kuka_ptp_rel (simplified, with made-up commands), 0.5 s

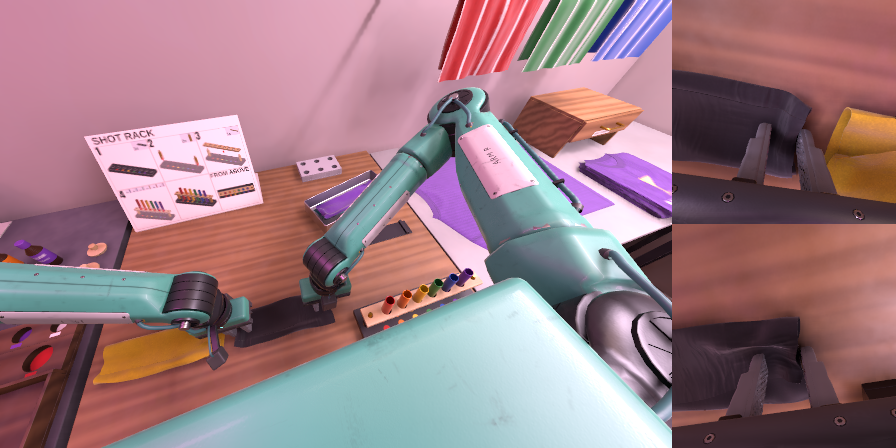R joints 94 24 -124 133 -112 61 118, 335 -71 834, 0 7 -100, -9 -99 -7, 32. L joints 95 38 -126 136 -114 61 98, 348 140 833, 0 -7 -100, 8 99 -7, 25. Torso joints 632. Base. Camera 126 -26 1418, 60 -22 -77, -35 -94 0

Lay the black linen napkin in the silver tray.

R: PTP_REL {A1 0.01, A2 0.38, A3 -0.23, A4 -0.15, A5 -0.62, A6 -1.77, A7 -0.12}
R: GRIP(25.0)
L: PTP_REL {A1 -0.32, A2 0.59, A3 0.25, A4 0.12, A5 -0.30, A6 -1.12, A7 -0.39}
L: GRIP(19.6)
